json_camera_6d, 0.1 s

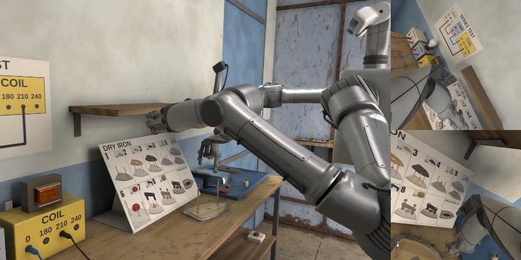R 46 137 1142, -16 97 17, -56 -23 79, 50, tips 11 6 134, 16 98 136, 7 47 80, -11 44 71. L -59 -48 774, -22 -6 97, 93 -31 19, 104, tips 9 10 133, 25 -112 135, 6 -113 135, -11 -113 131. Base. Camera 448, 3 -99 -13
{"right": {"position": [0.046, 0.137, 1.142], "rotation": [-0.813, -0.028, -0.582, -0.562, -0.230, 0.795], "gripper": 0.050, "thumb": [0.011, 0.006, 0.134], "index": [0.016, 0.098, 0.136], "middle": [0.007, 0.047, 0.080], "ring": [-0.011, 0.044, 0.071]}, "left": {"position": [-0.059, -0.048, 0.774], "rotation": [-0.292, -0.948, -0.126, 0.931, -0.312, 0.192], "gripper": 0.104, "thumb": [0.009, 0.010, 0.133], "index": [0.025, -0.112, 0.135], "middle": [0.006, -0.113, 0.135], "ring": [-0.011, -0.113, 0.131]}, "base": [0.000, 0.000, 0.000]}

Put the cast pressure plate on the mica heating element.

{"right": {"position": [0.059, 0.132, 1.188], "rotation": [-0.856, -0.130, -0.501, -0.448, -0.299, 0.842], "gripper": 0.038, "thumb": [0.013, 0.015, 0.134], "index": [0.016, 0.088, 0.136], "middle": [0.007, 0.047, 0.080], "ring": [-0.011, 0.044, 0.070]}, "left": {"position": [-0.059, -0.048, 0.775], "rotation": [-0.290, -0.949, -0.127, 0.931, -0.311, 0.193], "gripper": 0.104, "thumb": [0.009, 0.010, 0.133], "index": [0.025, -0.112, 0.135], "middle": [0.006, -0.113, 0.135], "ring": [-0.011, -0.113, 0.131]}, "base": [0.000, 0.000, 0.000]}
